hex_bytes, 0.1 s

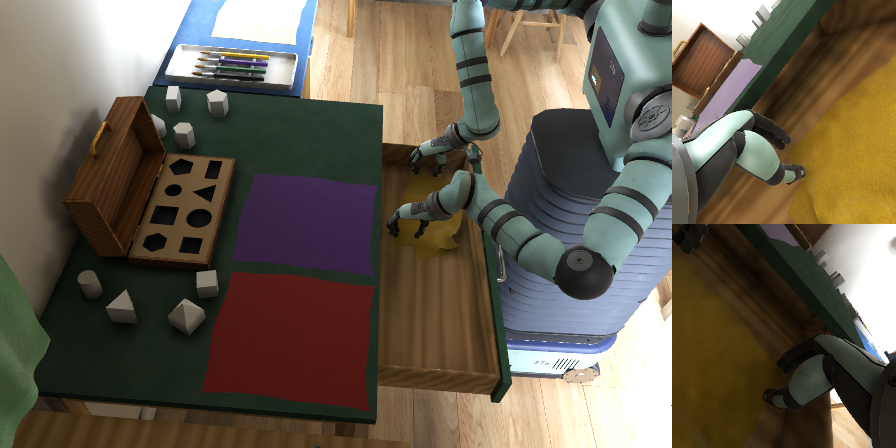R 276 988 1024, 0 100 1, -98 0 20, 34, tips 13 16 104, 18 63 105, 3 63 105. L 211 988 823, -1 100 1, 98 1 -20, 34, tips 12 -16 105, 17 -62 105, 3 -63 106. Base. Camera 1728, 4 76 65, 100 -5 0

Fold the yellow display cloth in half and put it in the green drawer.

8007FA80780080080093480080080080080080080080080080080080080080080093F800800800800800800800800800800800800
